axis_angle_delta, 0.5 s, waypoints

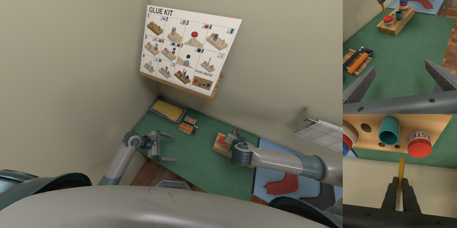R 492 -357 142, 73 -32 -60, 42 91 3, 13. L 364 14 119, 15 -75 -65, -98 -19 0, 127. Base. Head 6 54. Camera 125 6 800, 58 6 -81, 10 -100 0

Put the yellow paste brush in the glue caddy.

right position: -1.5 -1.3 -2.3; rotation: -0.78 -0.32 0.54 3.0; gripper: 0.9
left position: 0.0 0.0 0.0
base: 0.0 0.0 0.0
